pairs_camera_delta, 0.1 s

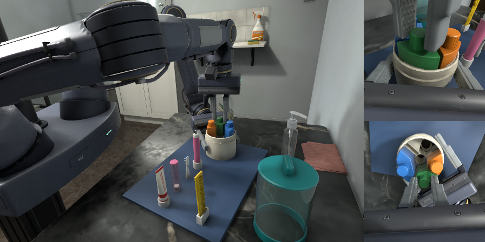R 111 -14 629, 8 91 40, -95 -5 30, 21. L 115 64 631, 27 60 -75, -96 17 -21, 89. Base. Camera 365, -8 -91 -41

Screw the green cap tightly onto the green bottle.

R: position x=-1 y=-11 z=-4 rotation rx=-0.1 ry=-5.9 rz=-2.8 | L: position x=+0 y=+0 z=+0 rotation rx=-0.1 ry=+0.0 rz=+0.0 grip=-8 | base forward=+0 left=+0 turn_left=+0.0
